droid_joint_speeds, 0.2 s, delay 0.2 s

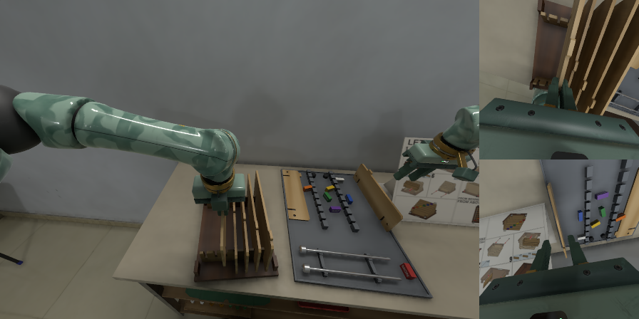R joints 102 72 -92 82 -120 93 -14, 536 -512 979, 22 -1 -97, 8 100 1, 34. L joints 114 20 -108 112 119 -87 119, 427 45 959, 9 0 -100, 6 -100 1, 5. Torso joints 294. Base. Head 0 39. Camera 170 0 1341, 78 0 -63, 0 -100 0

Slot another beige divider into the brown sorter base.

[0.00, 0.00, 0.00, -0.01, 0.00, 0.00, -0.01, 0.69, 0.00, 0.00, 0.00, -0.01, 0.00, 0.00, -0.01, 1.00, 0.000, 0.000, 0.000, 0.00, 0.00, 0.00]
